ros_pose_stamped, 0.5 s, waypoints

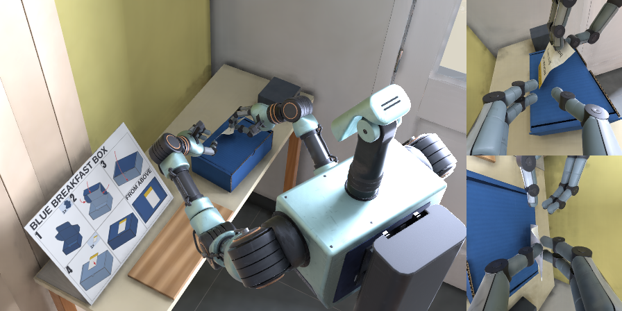R 645 -93 977, 68 44 -58, 55 22 81, 0, tips 0 -11 144, 12 2 145, -12 1 145. L 657 -5 946, 31 -78 -54, -95 -20 -25, 20, tips 0 19 145, 12 -18 147, -12 -18 147. Base. Camera -419 638 2248, 56 -38 -74, -55 -83 1
right_pose: {position: {x: 0.6455, y: -0.0928, z: 0.9770}, orientation: {x: 0.468, y: 0.757, z: 0.412, w: 0.197}}
right_gripper: {position: 0.0000}
right_thumb: {thumb_x: 0.0000, thumb_y: -0.0111, thumb_z: 0.1436}
right_index: {index_x: 0.0115, index_y: 0.0018, index_z: 0.1454}
right_middle: {middle_x: -0.0115, middle_y: 0.0011, middle_z: 0.1451}
left_pose: {position: {x: 0.6573, y: -0.0053, z: 0.9462}, orientation: {x: 0.645, y: -0.596, z: 0.432, w: 0.207}}
left_gripper: {position: 0.0199}
left_thumb: {thumb_x: 0.0000, thumb_y: 0.0194, thumb_z: 0.1454}
left_index: {index_x: 0.0115, index_y: -0.0176, index_z: 0.1467}
left_middle: {middle_x: -0.0115, middle_y: -0.0177, middle_z: 0.1467}
base: {forward: 0.0000, left: 0.0000, turn_left: 0.000}

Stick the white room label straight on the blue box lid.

right_pose: {position: {x: 0.6280, y: -0.1001, z: 0.9423}, orientation: {x: 0.470, y: 0.760, z: 0.405, w: 0.194}}
right_thumb: {thumb_x: 0.0000, thumb_y: -0.0049, thumb_z: 0.1408}
right_index: {index_x: 0.0115, index_y: -0.0033, index_z: 0.1428}
right_middle: {middle_x: -0.0115, middle_y: -0.0038, middle_z: 0.1426}
left_pose: {position: {x: 0.6578, y: -0.0052, z: 0.9459}, orientation: {x: 0.645, y: -0.596, z: 0.432, w: 0.207}}
left_thumb: {thumb_x: 0.0000, thumb_y: 0.0193, thumb_z: 0.1458}
left_index: {index_x: 0.0115, index_y: -0.0175, index_z: 0.1468}
left_middle: {middle_x: -0.0115, middle_y: -0.0177, middle_z: 0.1468}
